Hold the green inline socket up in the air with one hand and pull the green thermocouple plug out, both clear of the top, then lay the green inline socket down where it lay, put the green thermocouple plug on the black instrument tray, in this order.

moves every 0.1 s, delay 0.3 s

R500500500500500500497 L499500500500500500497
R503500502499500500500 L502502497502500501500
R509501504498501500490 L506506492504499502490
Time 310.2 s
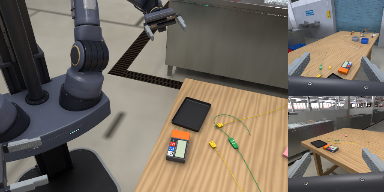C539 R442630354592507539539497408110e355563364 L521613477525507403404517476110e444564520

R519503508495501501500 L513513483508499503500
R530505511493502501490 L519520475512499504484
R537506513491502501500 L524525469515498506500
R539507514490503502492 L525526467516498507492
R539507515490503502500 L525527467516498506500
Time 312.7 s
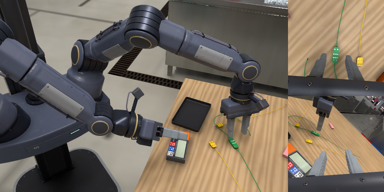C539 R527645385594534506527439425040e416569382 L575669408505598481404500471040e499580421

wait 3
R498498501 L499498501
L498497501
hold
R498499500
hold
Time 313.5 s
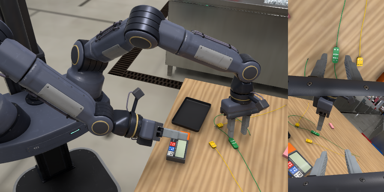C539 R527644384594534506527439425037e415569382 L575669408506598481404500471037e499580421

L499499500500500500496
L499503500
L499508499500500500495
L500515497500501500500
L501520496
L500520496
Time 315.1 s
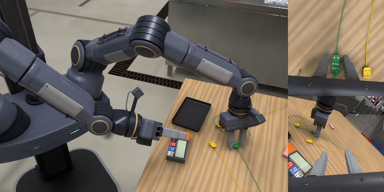C539 R526644384594534506527439425037e415569382 L576681406505598480404500473029e503586419

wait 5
L498500500
hold
hold
R500500501 L499499500500499500500
R502501501 L498498500500498500500
R504501502499501500500 L498497500500496500500
R506501502 L498496500500492500500
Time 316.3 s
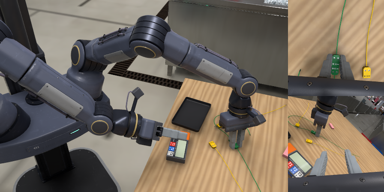C539 R526644384594534506527439425037e415569382 L576681406505598480404500473016e503586419

R508502503 L497495500500487500500e493501492
R508503502 L496493500500485500500
R508502503 L496485500499486500500
R508502503499500500500 L498475499498488500500
R508503503 L498467499497489501500
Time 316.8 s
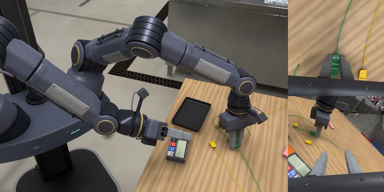C539 R530646385594535505527439426037e418570384 L575679406508598481409499458016e501586418

R508503502 L498463499496491502500
R508503502499501500500 L499468498494490502500
R508502502 L499478497494489502500
R508502503 L498488496493487503500
R507502503 L498495494491485503500
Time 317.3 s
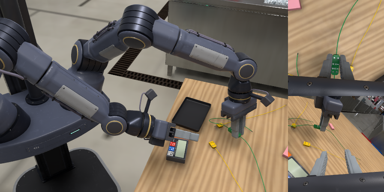C539 R535648386594535505527438426037e422574385 L574664405511597478420495440016e495579419

R508502503 L499499494491484503500
R508503502499500500500 L499499493491484503500e499500499
R508503502 L498499494491484503500e498500499
R507502502 L498499494491484503500
R508502503499501500500e509506510 L499500495491484503500
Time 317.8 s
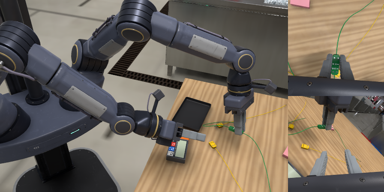C539 R541650388594535504526437427037e426576388 L574660402513593467440480422016e494575422

R508502503e510505513 L499499495491484503500
R508502503e509507509 L499499495491484503500
R508503502e507508504 L498499494491484503500
R508503502e507508503 L499499494491484502500
R508502502499500500500e507508504 L499499494491484502500
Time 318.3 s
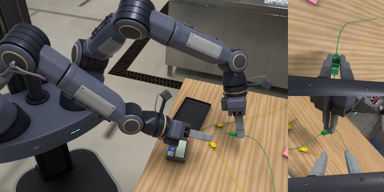C539 R546652389593535502526436427037e431580392 L574660399519588456467463413016e493574422

R508502502e507508505 L499499495492484503500
R508503503499501500500e507508506 L499499495491484503500
R508502503e507508507 L499499495491484503500
R507502503e507508507 L499499496491484503500
R507502502 L499499496492485503500
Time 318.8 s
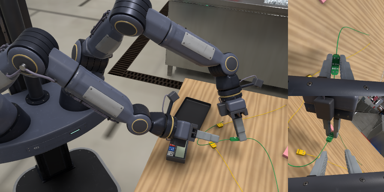C539 R551654390593536502526436428037e434583394 L574660396529581449497448415016e490572423

R507502502 L499499496493487502500
R505502501499500500500 L499499497495491502500
R503500501 L499499499497494501500
L499498500498497500500
hold
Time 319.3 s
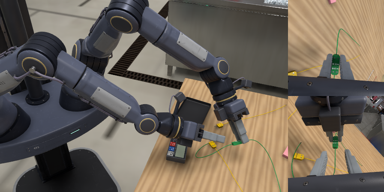C539 R556655391593536501526435428037e438587397 L575661393540575447522436426016e488570424

L499499500
hold
R500499500
R504500500
R509503501500501499495
R516505501
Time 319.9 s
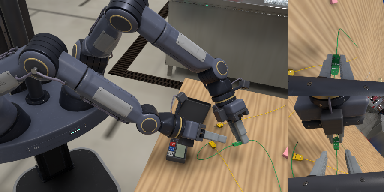C539 R557656391593536501526435429037e438588398 L575661393541574447525434429016e488570424

R521506502500500500492e512524502
R518505501e511523500
R513503501499500499496e507518498
R508501500e505514495
R504500500
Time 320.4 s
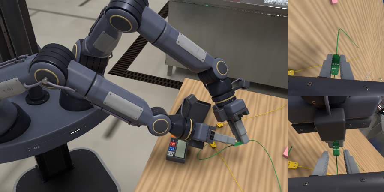C539 R565658392593536500525435429029e442596398 L575661393541574447525434429016e488570424

R501500500
hold
hold
R498499501500501500472
hold
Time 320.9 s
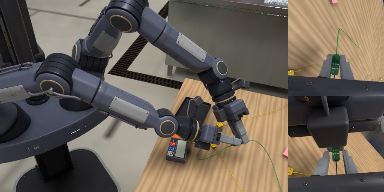C539 R569659392594535500525434429028e444602397 L575661393541574447525434429016e488570424

hold
hold
hold
hold
hold
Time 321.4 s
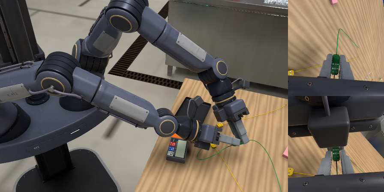C539 R569660392594535499524434429015e445602398 L575661393541574447525434429016e488570424

hold
R497498500
R495498499
R492498498
R489499497
R486499496
R484499495500500500500
R486498496
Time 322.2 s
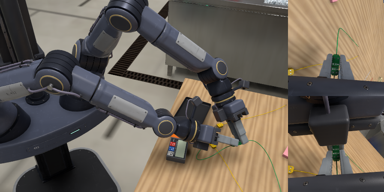C539 R567659391594535499524434429015e444600398 L574661393540574446525434429016e488569424

R488499497
hold
R497500500
hold
hold
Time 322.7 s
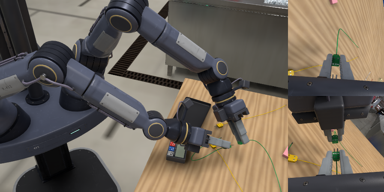C539 R561659389594535499524434429015e442594399 L575661393541574447525434429016e488570424

L499499501502503499500
L499501502503507498500
L499503502505512497500
L498504503507515497500
R498498500 L498504503508516497500e507508496
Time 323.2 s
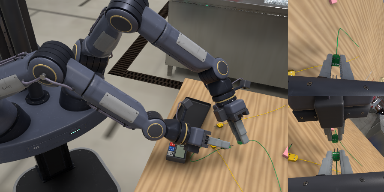C539 R561660389594535499524434429015e442594399 L575661393540574447522436427016e488570424

L499504503508517496500e508509495
L499504503507517496500e508508497
L499504504507517496500
L499504504508517496500
L499504504508517496500
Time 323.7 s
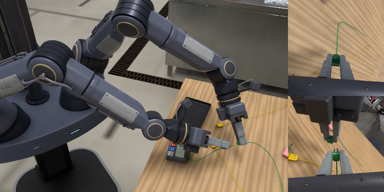C539 R560659389594535499524434429015e441594399 L575664395529579447495446416016e492573423

L499504504508517496500
L499504504507517496500
L499504504507517496500
L499504504508517496500
L499505504508517496500
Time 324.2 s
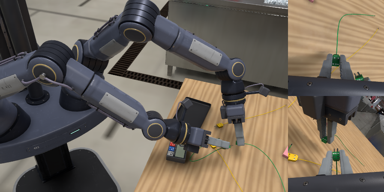C539 R560659389594535499524434429015e441594399 L575667397519585451464460416016e496576423

L499504504507517496500e505510494
L500504505507517496500
L500504505508517496500
L500504504508516496500
L499504504508516496500
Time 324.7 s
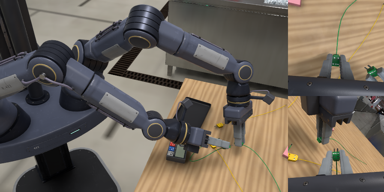C539 R560659389594535499524434429015e441594399 L575670399510591459435475428016e499580421

L499504505507517496500
L500504505507517496500
L501504505508517496500
L500504505508516496500
L499507506506514496500
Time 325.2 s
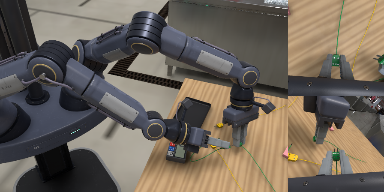C539 R560659389594535499524434429015e441594399 L576673401506595470414490450016e500583419

L499510507504510497500
L498513507503505498500
L497512506
L498508504500500500500
L498504502
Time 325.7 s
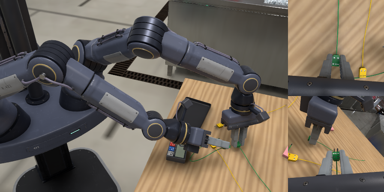C539 R560659389594535499524434429015e441594399 L576677404505598480404500472016e501586418

hold
hold
L499499500500500500518
hold
hold
hold
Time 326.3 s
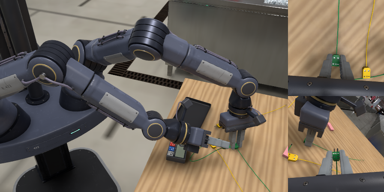C539 R560659389594535499524434429015e441594399 L576681406505598481404500472016e502587418

hold
hold
R498499504501499501500 L499497501
R496500511503498502500 L499494501
R494501521507498504500 L498487502
R491503533510496508500 L498480503e495493501
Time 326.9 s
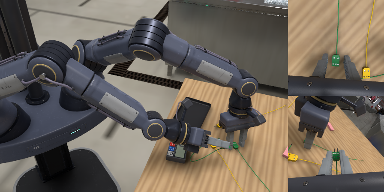C539 R560659389594535499524434429015e442594399 L576681406505598481404500472034e502587418

R489503542512495510500 L498473503499500498500e491489502
R488502545513495510500 L499469502499500495500
R488501547514494510500 L500466502499499493500
R487501547515494510500 L501464501498498491500
R487502546514494511500 L501470500498498492500
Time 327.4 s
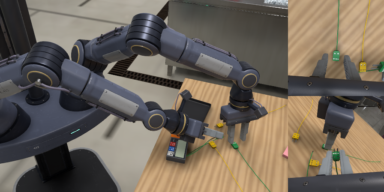C539 R558661403589544510535448422015e439592393 L576673407507598480404501472034e499583419

R487502548514494511500e504520488 L500478500499499494500
R488503547514494510500e506520494 L500488500499500496500
R488504544514494509500e507520497 L499495500
R490509535511496508500e507521499
R493516524507497506500e507523500 L499499500
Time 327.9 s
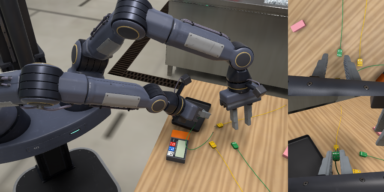C539 R551662428577556532550478416015e439599383 L576657407520595478406513470034e490573422

R495522513504498503500e506521500
R497524505
R498522501
R499517500
R499510500
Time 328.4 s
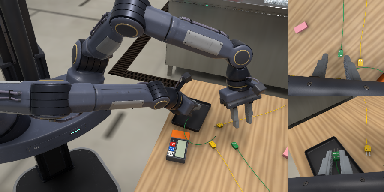C539 R548669444566558547558500418015e443610383 L577656407522595477406514470034e490572422

R499505500
hold
hold
hold
R498499501500500500519
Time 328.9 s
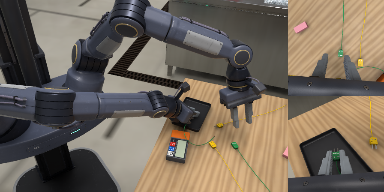C539 R547678445566558547558500418015e444615383 L577656407522595477406514470034e490572422

hold
R499499500
hold
hold
hold
R498496500
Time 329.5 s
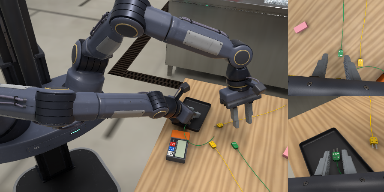C539 R547678445566558547558500418032e444615383 L577656407522595477406514470034e490572422

R496490499
R493481497
R490472494
R487464492
R483458490
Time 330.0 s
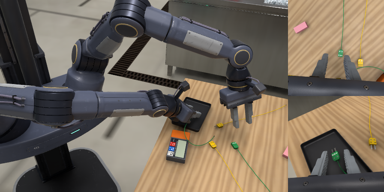C539 R547675444566558547558500418034e443614382 L577656407522595477406514470034e490572422

R483460489
R487469492
R491480495
R496490498
hold
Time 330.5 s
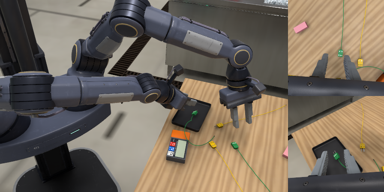C539 R539656439567558547558500418034e436599376 L576656407522595477406514470034e490572422

R499499501
hold
hold
hold
hold
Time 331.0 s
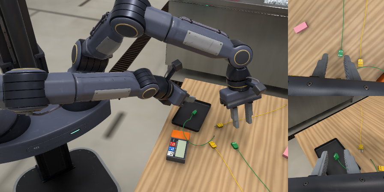C539 R538653438566558547558500418034e433596375 L577656407522595477406514470034e490572422

hold
hold
hold
hold
hold
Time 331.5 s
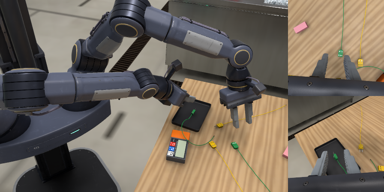C539 R538653438566558547558500418034e433596375 L576656407522595477406514470034e490572422

hold
hold
hold
hold
hold
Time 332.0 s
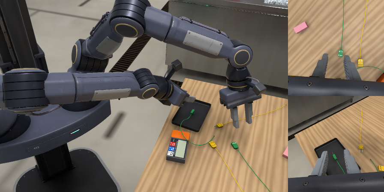C539 R538653438566558547558500418034e433596375 L577656407522595477406514470034e490572422

hold
hold
hold
hold
hold
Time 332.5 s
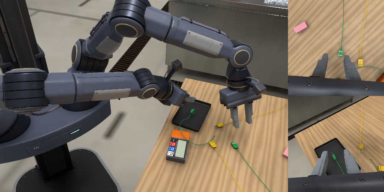C539 R538653438566558547558500418034e433596375 L577656407522595477406514470034e490572422

hold
hold
hold
hold
hold
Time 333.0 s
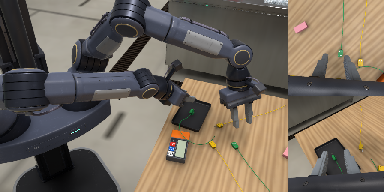C539 R538653438566558547558500418034e433596375 L577656407522595477406514470034e490572422

hold
hold
hold
hold
hold
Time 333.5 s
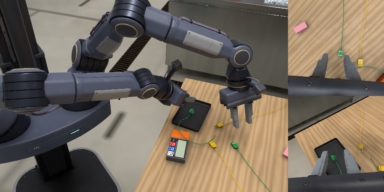C539 R538653438566558547558500418034e433596375 L577656407522595477406514470034e490572422

hold
hold
hold
hold
hold
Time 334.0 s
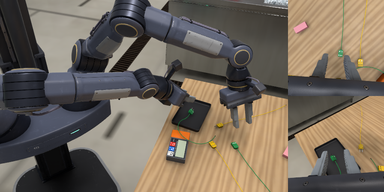C539 R538653438566558547558500418034e433596375 L577656407522595477406514470034e490572422

hold
hold
hold
hold
hold
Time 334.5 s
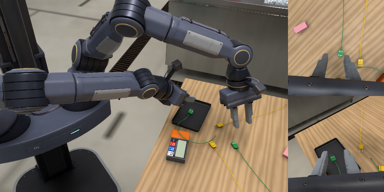C539 R538653438566558547558500418034e433596375 L577656407522595477406514470034e490572422

hold
hold
hold
hold
hold
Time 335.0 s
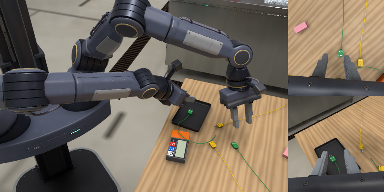C539 R538653438566558547558500418034e433596375 L577656407522595477406514470034e490572422

hold
hold
hold
hold
hold
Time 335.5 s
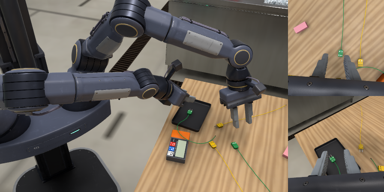C539 R538653438566558547558500418034e433596375 L577656407522595477406514470034e490572422

hold
hold
hold
hold
hold
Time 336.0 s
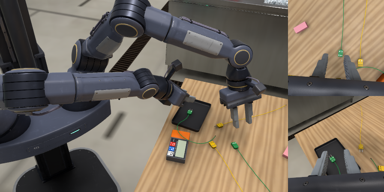C539 R538653438566558547558500418034e433596375 L577656407522595477406514470034e490572422

hold
hold
hold
hold
hold
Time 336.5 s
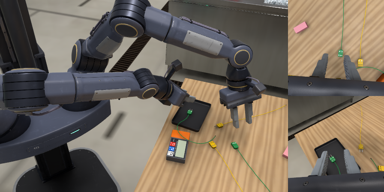C539 R538653438566558547558500418034e433596375 L577656407522595477406514470034e490572422

done
